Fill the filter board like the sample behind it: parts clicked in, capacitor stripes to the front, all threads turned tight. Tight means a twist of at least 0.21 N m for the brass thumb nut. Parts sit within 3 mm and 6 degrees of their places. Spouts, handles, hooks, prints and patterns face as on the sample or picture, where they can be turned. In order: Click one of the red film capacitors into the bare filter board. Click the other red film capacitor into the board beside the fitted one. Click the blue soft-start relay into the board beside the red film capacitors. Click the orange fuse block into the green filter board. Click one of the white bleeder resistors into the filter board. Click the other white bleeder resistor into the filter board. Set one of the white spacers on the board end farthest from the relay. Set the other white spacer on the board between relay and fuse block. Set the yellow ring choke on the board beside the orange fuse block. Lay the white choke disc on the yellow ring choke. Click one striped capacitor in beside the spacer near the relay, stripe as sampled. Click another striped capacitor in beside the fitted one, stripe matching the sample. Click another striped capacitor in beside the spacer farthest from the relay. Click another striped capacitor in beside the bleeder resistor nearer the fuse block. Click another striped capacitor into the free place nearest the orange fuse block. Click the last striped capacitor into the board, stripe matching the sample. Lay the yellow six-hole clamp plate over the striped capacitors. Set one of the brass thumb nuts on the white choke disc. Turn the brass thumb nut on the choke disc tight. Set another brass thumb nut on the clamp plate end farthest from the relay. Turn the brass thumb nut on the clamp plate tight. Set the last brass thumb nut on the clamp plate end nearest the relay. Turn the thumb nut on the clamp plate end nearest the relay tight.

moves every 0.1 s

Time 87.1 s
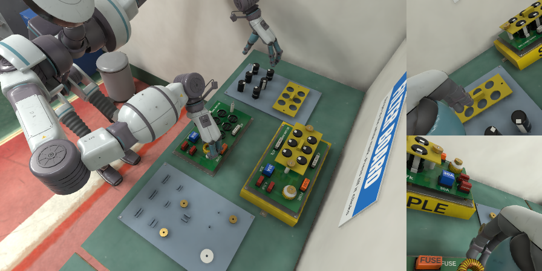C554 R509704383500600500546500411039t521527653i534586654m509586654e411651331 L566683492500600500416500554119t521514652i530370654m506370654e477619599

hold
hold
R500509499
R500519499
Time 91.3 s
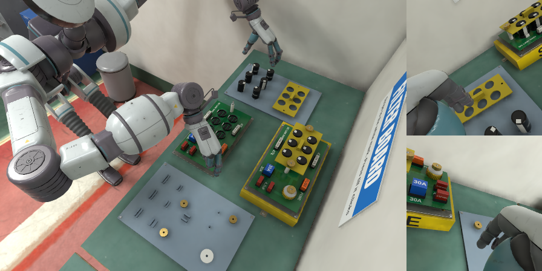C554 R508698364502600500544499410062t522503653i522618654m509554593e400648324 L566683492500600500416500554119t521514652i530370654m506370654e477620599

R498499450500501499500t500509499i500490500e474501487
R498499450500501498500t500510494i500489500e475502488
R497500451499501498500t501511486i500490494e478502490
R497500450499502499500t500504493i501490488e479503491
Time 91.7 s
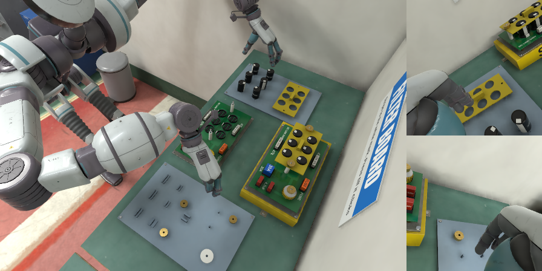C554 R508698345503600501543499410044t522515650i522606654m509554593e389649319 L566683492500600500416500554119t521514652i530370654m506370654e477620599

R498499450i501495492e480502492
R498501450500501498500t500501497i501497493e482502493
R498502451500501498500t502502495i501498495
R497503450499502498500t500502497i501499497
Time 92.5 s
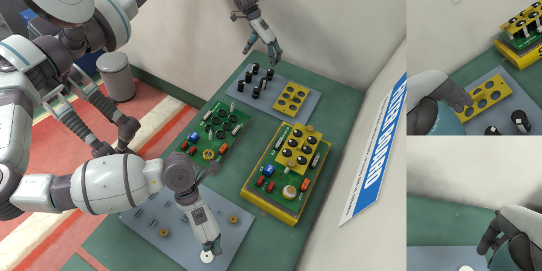C554 R507703300506600500539497408034t523521639i523596641m509554593e377653314 L566683492500600500416500554119t521514652i530370654m506370654e477619599

R498530472500502498500
R499532483
R500528493
R500523498
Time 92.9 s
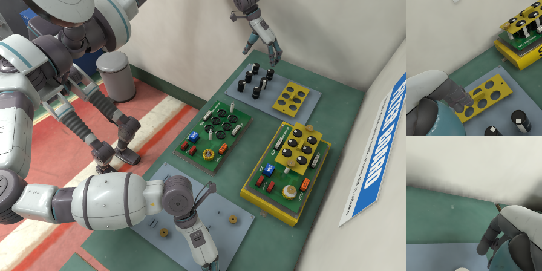C554 R506715291508600500538497407034t523521639i523596641m509554593e376660313 L566683492500600500416500554119t521514652i530370654m506370654e477619599

R500513500
hold
hold
hold
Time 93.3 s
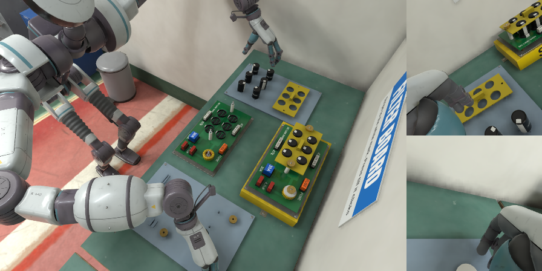C554 R506719291508600500538497407034t523521639i523596641m509554593e376662313 L566683492500600500416500554119t521514652i530370654m506370654e477619599

R500507501t501501497i501498497e501499500
R500513501t501505495i501495495
R501514500
R500512500i501496497
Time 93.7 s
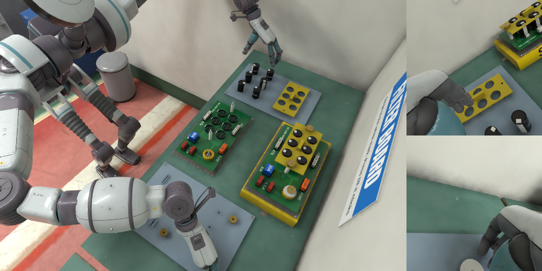C554 R507723291508600500538497407027t524526634i524591636m509554593e376662313 L566683492500600500416500554119t521514652i530370654m506370654e477619599

R500509500t500502499i500497499
R500505500i500496500
R500502500t500502500i500495500
Rt500504500i500495500
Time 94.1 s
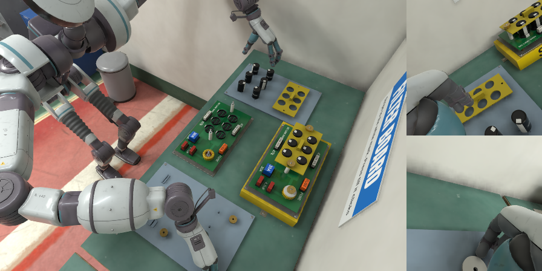C554 R506725292508600500538497407023t524527633i525586635m509554593e376664313 L566683492500600500416500554119t521514652i530370654m506370654e477619599

Rt500505500i500495500
Ri500495500
Rt500499500i500499500
Rt501502499i501497498m500500498
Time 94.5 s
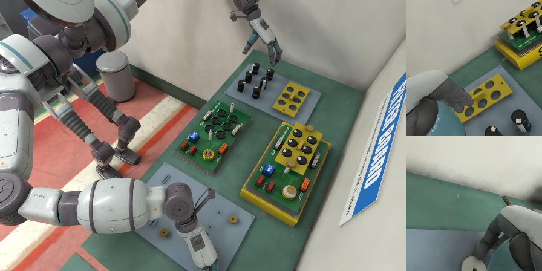C554 R506725292508600500538497407019t524529634i525583636m509554593e376664313 L566683492500600500416500554119t521514652i530370654m506370654e477619599

Rm500500497
Rt500504499i500496499m500500496
Ri500495499m500500496
Rt500504499m500500496
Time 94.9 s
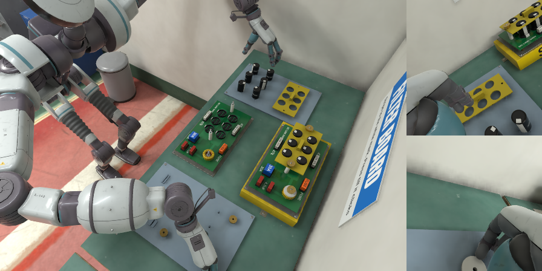C554 R506725292508600500538497407018t524530633i525584635m509554588e376664313 L566683492500600500416500554119t521514652i530370654m506370654e477619599

R500499500i501493498m500500496
R500487501
R500471504t500505497m500500497e499486499
R501460513t500506497i501492497m500500497e501481500
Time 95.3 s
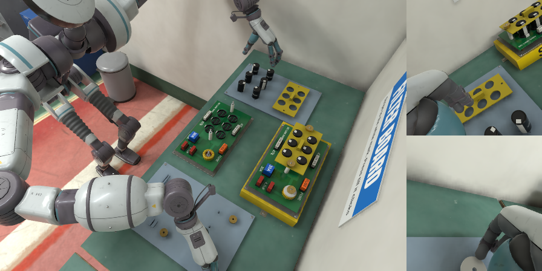C554 R506717293508600500538497407018t524531634i525584636m509554584e376661313 L566684492500600500416500554119t521514652i530370654m506370654e477620599

R501458523e503481501
R502464534t500507497i502491496m500501497e505484502
R502474541e506488502
R502484547e510492503
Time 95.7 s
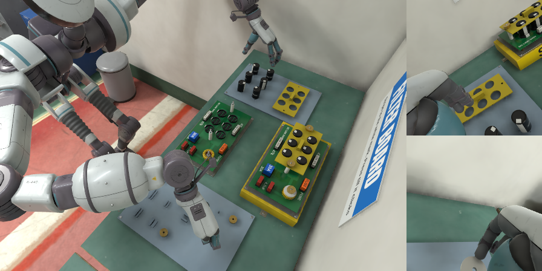C554 R507704306509600499538496407018t524531634i526584636m509555581e377654314 L566683492500600500416500554119t521514652i530370654m506370654e477619599

R501490550i501490496m500501498e512493504
R502494551501500500500e514494505
R502498552
R502501551
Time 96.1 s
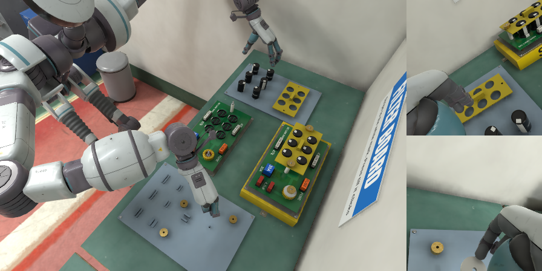C554 R507701330509600500538496407019t524531634i525583636m509556579e382652316 L566683492500600500416500554119t521514652i530370654m506370654e477619599

R502501551e519498507
R502501551e522496509
R502500552e524499510
R502501552e525500511
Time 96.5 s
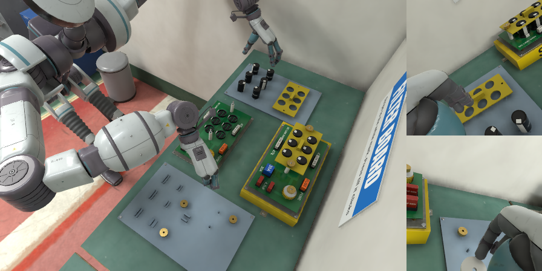C554 R507701353509600500538496407019t524531634i525583636m509556579e391652319 L566683492500600500416500554119t521514652i530370654m506370654e477619599

R502502551501500501500e527500513
R502502550e527499514
R502505548e528502515
R502508543e525504514
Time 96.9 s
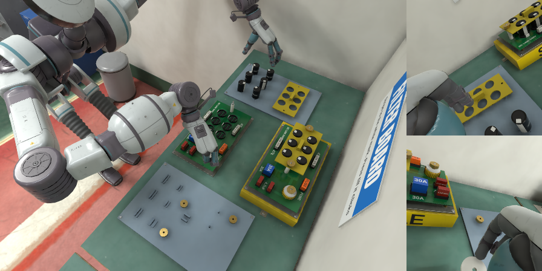C554 R508703374509600500537497407019t524531634i525583636m509556579e403652325 L566683492500600500416500554119t521514652i530370654m506370654e477619599

R501511536501500500500e520504512
R501515523
R500518511
R500512503
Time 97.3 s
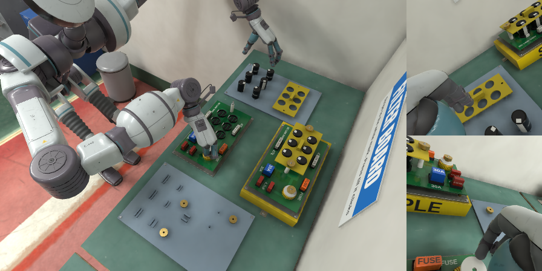C554 R508709383509600501537498407019t524531634i525583636m509556579e409655329 L566683492500600500416500554119t521514652i530370654m506370654e477619599

hold
R500500500
hold
hold
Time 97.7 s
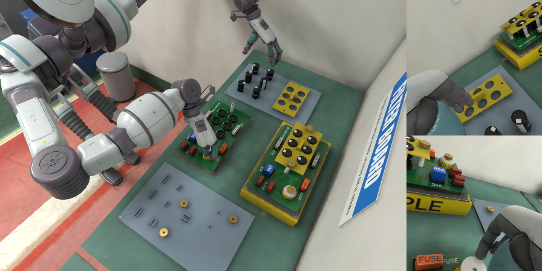C554 R508709383509600501537498407019t524531634i525583636m509556579e409656329 L566683492500600500416500554119t521514652i530370654m506370654e477619599

R500502499501500498500
R499504499501500496500
R499506499501500496500
R499506500
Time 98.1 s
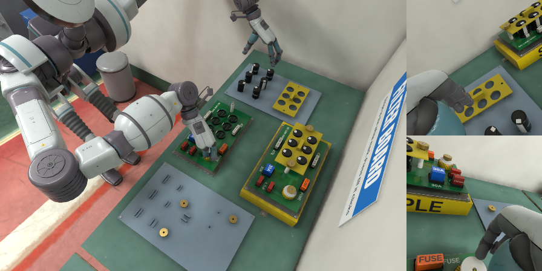C554 R508711382513599502537497407019t524531634i525583636m509556579e407658328 L566683492500600500416500554119t521514652i530370654m506370654e477619599

R500506500
R501506500
R501506500
R500506500
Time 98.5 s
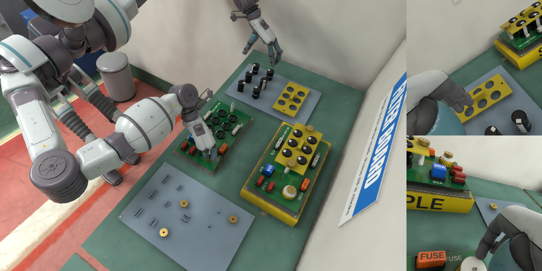C554 R508714383513599503537497407019t524531634i525583636m509556579e407659328 L566683492500600500416500554119t521514652i530370654m506370654e477619599

R499506500
R500506500
R500505500
R500505500
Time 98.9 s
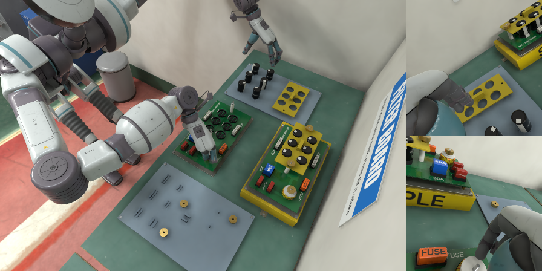C554 R508716382513599503537497407019t524531634i525583636m509556579e407661328 L566683492500600500416500554119t521514652i530370654m506370654e477619599

R500503500
R500500500
hold
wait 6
L500500501
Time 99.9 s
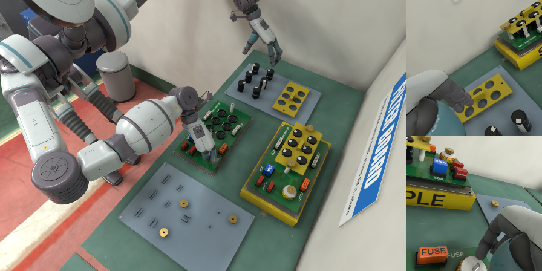C554 R508716382513599503537497407019t524531634i525583636m509556579e407661328 L566683492500600500416500554119t521514652i530370654m506370654e477619599

L501499503
L501499506500499500500
L501499508
L501498509500499499500e495501505
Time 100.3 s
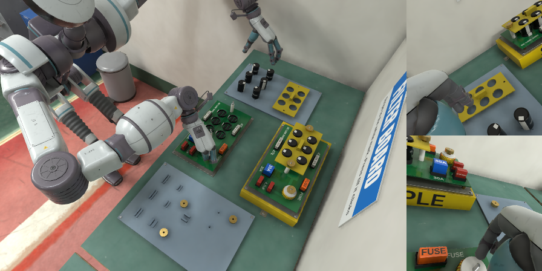C554 R508716382513599503537497407019t524531634i525583636m509556579e407661328 L567683495500600500415500553119t521514652i530370654m506370654e476621601

L502498511500498499500e494499505
L501497513
L501498514501498500500
L502499515501498500500e494505508
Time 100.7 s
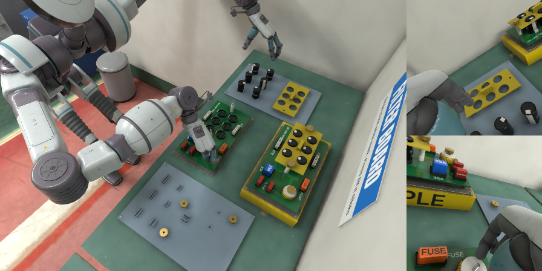C554 R508716383513599503537497407019t524531634i525583636m509556579e407661328 L567682500501600500414501550119t521514652i530370654m506370654e473623604

L502499516500498500500e493505508
L501498516500498500500e493508509
L500499516500498500500e493509509
L500500516500498500500e493509509
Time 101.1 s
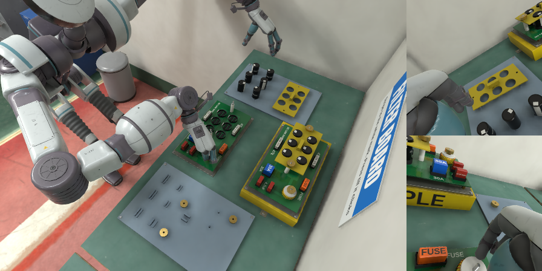C554 R508716382513599503537497407019t524531634i525583636m509556579e407661328 L568681508501600500412501548119t521514652i530370654m506370654e470627608

L500501516e493510509
Rt499507497i502491497 L500501516500498500500
L500502515
L500502513
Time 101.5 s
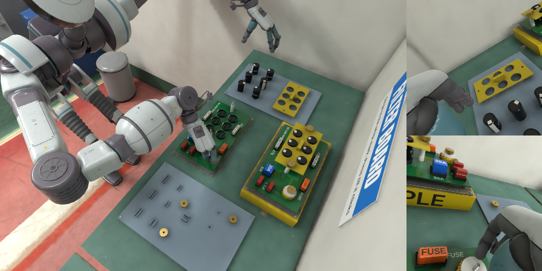C554 R508716383513599503537497407019t524531634i526583636m509556579e407661328 L567682514501600499411502546119t521514652i530370654m506370654e467633612

L499503511500499500500
L499504509e496512506
L498504508500499501500e498515505
L499504506e499516504
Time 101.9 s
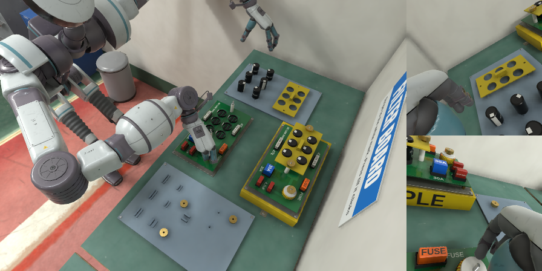C554 R508716382513599503537497407019t523531634i526583636m509556579e407661328 L567683518501600499410501544119t521514652i530370654m506370654e465639615

L499505504e500517503
L498505502500501501500e501517502
L498503500e502516501
L499504498500501500500e504519500
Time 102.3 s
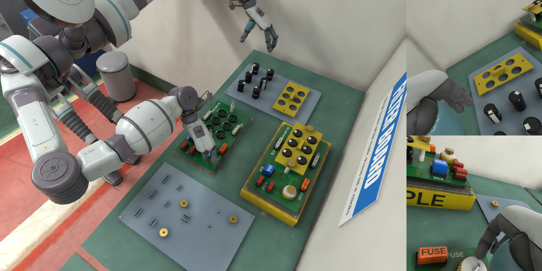C554 R508716383513599503537497407019t523531634i526583636m509556579e407661328 L566685519500600498411501545119t521514652i530370654m506370654e466646616

L499504497500501500500e504517499
L499503495500502500500e505515498
L498504494e506514497
L499500493500502500500e508512496
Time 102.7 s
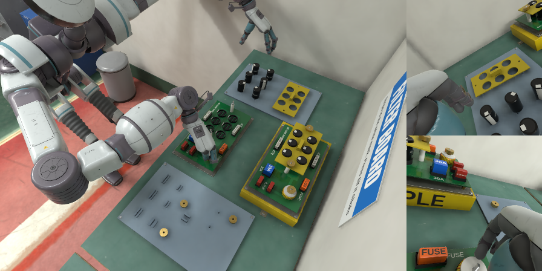C554 R508716383513599503537497407019t523531634i526584636m509556579e407661328 L566686517500600498412501547119t521514652i530370654m506370654e467652615

L499501492
L500501492500502500500
L499501491501502500500
L499499491501502500500
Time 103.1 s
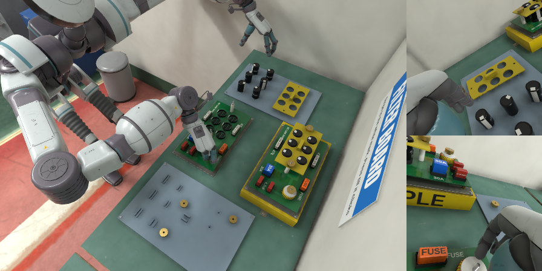C554 R508716383513599502537497407019t523531634i526584636m509556579e407661328 L565687513500600499413500550119t521514652i530370654m506370654e470657613

L499499492501502500500
L500499493500502500500e506504496
L499500492500502500500e505502497
L499499493e505502497
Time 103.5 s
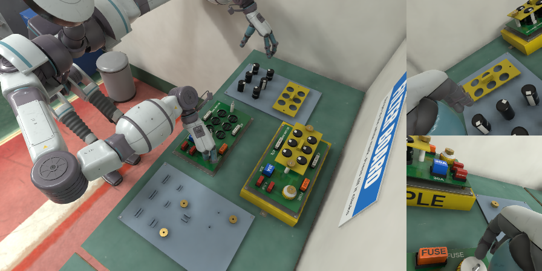C554 R508716383513599502537497407019t523531634i526584636m509556579e407661328 L565687510500600499415500552119t521514652i530370654m506370654e473660611

L499500494501501500500e505503497
L500498495501502500500
L500498496
Rt502507496 L500500497
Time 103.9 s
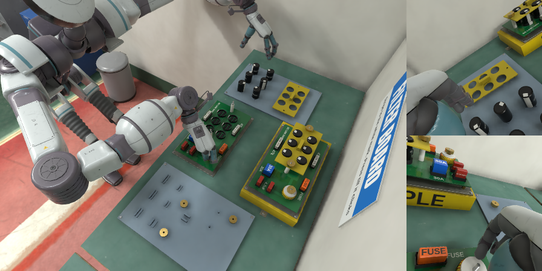C554 R508716382513599503537497407019t523531634i526584636m509556579e407661328 L565686508500600500416500554119t521514652i530370654m506370654e475661609

L500500499500500499500
hold
hold
hold
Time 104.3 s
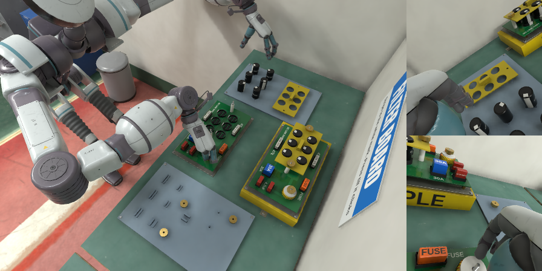C554 R508716383513599502537497407019t525531633i526584636m509556579e407661328 L565686508500600500416500554119t521514652i530370654m506370654e475661609

R500500500t500504498i501494498 L500500499
R500499500t500501500i500499500
Rt500499500i500501500
R500499500
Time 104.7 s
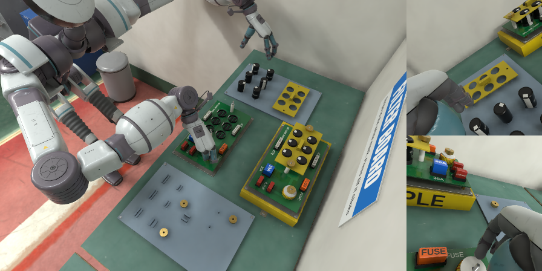C554 R508716383513599503537497407019t525531634i526584636m509556579e407661328 L565686508500600500416500554119t521514652i530370654m506370654e475661609

Rt500498500i500502500
R500497500t500496500i499505499m500499505
R500487500500499500500t499493500i498507499m500500507
R500474499500498501500t498491506i498509503m500500507
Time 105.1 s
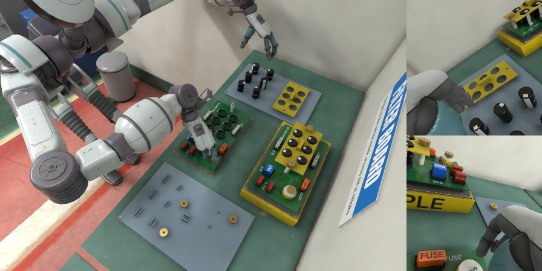C554 R508714383513599503538497407026t525526633i525589636m509555583e407660328 L565686508500600500416500554119t521514652i530370654m506370654e475661609

R498462495499494502500t497494506i498507505m500500507e493478496
R496456490499489502500t498498503m500499506e485474492
R492457481500487502500t499500501m500499505e473475486
R487464471500487503500
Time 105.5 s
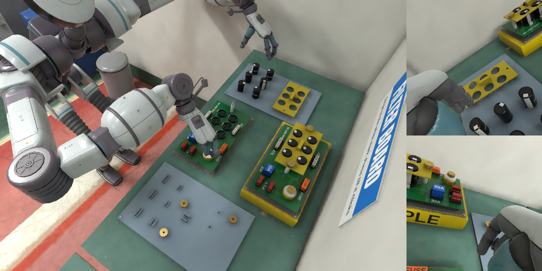C554 R505694376509600503552498415034t522521639i523596640m509554592e400650324 L565686508500600500416500554119t521514652i530370654m506370654e475662609

R483473462499487503500
R480484458499487503500t501499500
R480492455499487502500e451500481
R479497455499487502500t501500500e452501484
